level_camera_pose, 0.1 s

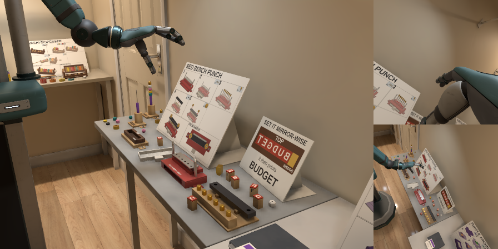R -64 135 1028, 68 73 5, 73 -68 5, 96, tips 15 -12 123, 21 106 124, 4 106 125. Base. Camera 474, -1 32 95, 100 3 0
R484534507568573505573432505096t500500500i500500500m500500500 B500500500

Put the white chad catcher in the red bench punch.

B444500496
